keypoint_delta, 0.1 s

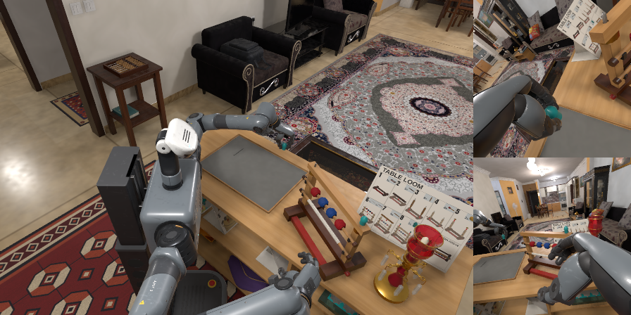R 183 843 478, -24 66 71, 87 -17 45, 55, tips 17 11 124, 27 82 124, 6 83 124, -13 40 66. L 246 941 1150, 0 100 1, -99 0 -17, 12, tips 17 -32 123, 25 -61 125, 6 -59 124, -14 -42 56. Base. Camera 1223, 1 66 75, 100 -2 0

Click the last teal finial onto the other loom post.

R500500500504499502496501498t500500500i500500500r500500500 L526476462514500501491500494t503476491i499516494m500509496r500500500 B500500500
